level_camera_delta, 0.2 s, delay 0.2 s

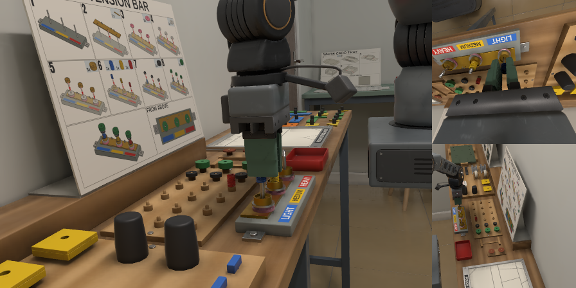R 53 130 499, 1 100 1, -36 1 -93, 12. Camera 202, -1 19 98, 100 8 0

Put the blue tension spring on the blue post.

R501523501500500500496
